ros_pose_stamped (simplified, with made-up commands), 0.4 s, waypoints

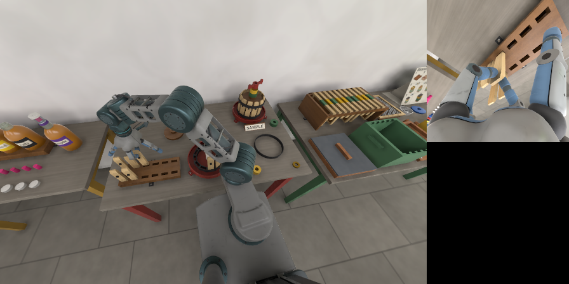R 451 442 161, 1 12 -99, -100 6 0, 6, tips 0 -13 157, 112 0 148, 0 12 157, -112 0 148. Base. Head -12 54. Camera 12 148 761, 58 -12 -81, -21 -98 0
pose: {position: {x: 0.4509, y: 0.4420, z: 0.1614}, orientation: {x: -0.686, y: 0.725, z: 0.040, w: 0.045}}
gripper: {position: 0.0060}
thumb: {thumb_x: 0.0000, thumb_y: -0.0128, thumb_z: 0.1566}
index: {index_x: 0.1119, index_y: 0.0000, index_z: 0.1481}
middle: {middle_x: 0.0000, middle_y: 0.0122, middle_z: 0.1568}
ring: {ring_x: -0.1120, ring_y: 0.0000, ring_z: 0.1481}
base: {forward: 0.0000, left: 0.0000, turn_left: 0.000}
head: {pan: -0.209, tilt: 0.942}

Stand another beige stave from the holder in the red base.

pose: {position: {x: 0.4612, y: 0.3746, z: 0.2081}, orientation: {x: -0.465, y: 0.883, z: 0.029, w: 0.053}}
gripper: {position: 0.0000}
thumb: {thumb_x: 0.0000, thumb_y: 0.0014, thumb_z: 0.1486}
index: {index_x: 0.1049, index_y: 0.0000, index_z: 0.1528}
middle: {middle_x: 0.0000, middle_y: -0.0086, middle_z: 0.1433}
ring: {ring_x: -0.1049, ring_y: 0.0000, ring_z: 0.1528}
base: {forward: 0.0000, left: 0.0000, turn_left: 0.001}
